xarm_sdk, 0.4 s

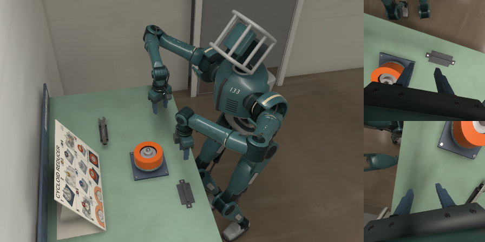R 358 -187 161, 0 0 -100, 98 18 0, 54. L 426 124 175, -1 1 -100, 27 96 1, 50. Base. Camera 1072 1039 1408, -41 -60 -68, -84 55 3
right.set_servo_cartesian([358.1, -186.7, 160.8, -179.9, 0.1, 100.1])
right.set_gripper_position(419)
left.set_servo_cartesian([425.8, 123.8, 174.8, 179.7, -0.4, 164.0])
left.set_gripper_position(386)
base.move(0.0, 0.0, 0.0)

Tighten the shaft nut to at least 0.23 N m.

finish()
